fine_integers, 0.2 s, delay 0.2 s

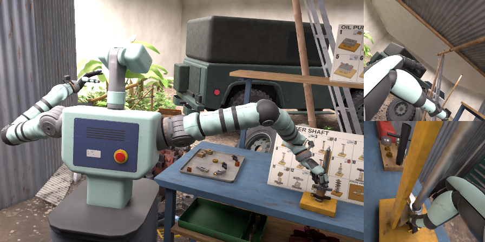R 202 -793 101, 14 -34 -93, -89 -45 3, 23, tips 14 15 104, 13 64 105, 6 37 55. L 483 252 430, 22 -97 15, -89 -26 -37, 81, tips 13 10 103, 18 -89 104, 3 -89 105. Base. Camera -983 -384 633, 96 13 -26, 15 -99 5
20194,-79304,10120,24608,-15103,4433,2287,1382,1501,10399,1315,6426,10535,582,3670,5544,48266,25243,43003,10938,-12853,17335,8060,1269,1026,10333,1783,-8897,10428,342,-8946,10526,0,0,0

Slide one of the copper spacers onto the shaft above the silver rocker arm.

20306,-72639,11356,25281,-15131,4563,2734,1323,1224,10393,1277,6717,10527,482,3663,6152,48212,25309,43007,10931,-12840,17341,8060,1267,1024,10334,1784,-8896,10429,342,-8945,10527,13,-1,3
